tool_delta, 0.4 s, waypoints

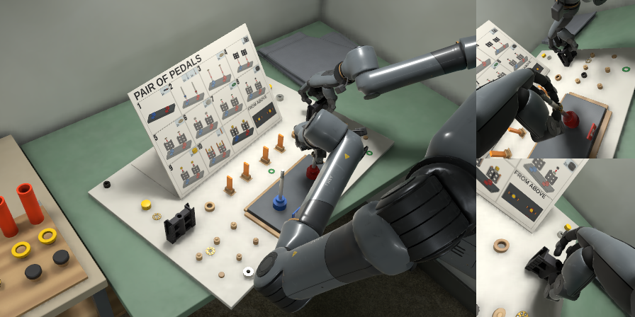R 236 986 1208, 0 100 0, -75 0 66, 20, tips 18 21 107, 26 71 109, 6 44 75, -13 40 67. L 195 938 959, 10 99 6, 25 3 -97, 6, tips 18 -29 108, 25 -60 109, 6 -44 66, -13 -42 58. Base. Camera 1045, 0 71 71, 100 0 0

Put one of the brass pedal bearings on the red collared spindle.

R500500500500500500501t500500500i500499500m500500500r500500499 L497502528500500500494t501497499i500504498m500500500r500500500 B500500500
